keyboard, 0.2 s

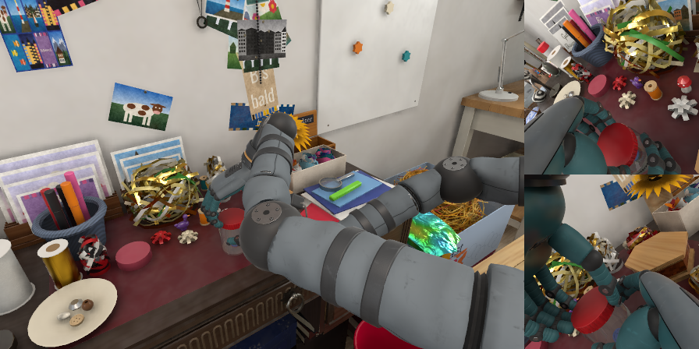R -78 436 551, -94 33 12, 13 0 99, 57, tips 15 10 124, 24 82 126, 6 82 125, -10 42 56, -22 42 51. L -83 397 551, 0 100 0, 100 0 4, 53, tips 15 -14 124, 21 -82 125, 3 -81 125, -13 -72 121, -28 -76 109. Camera 482, -2 48 88, 100 5 0

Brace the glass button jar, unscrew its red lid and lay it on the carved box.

R> x15 L> r1 q13 x15 ring 0 -2 0
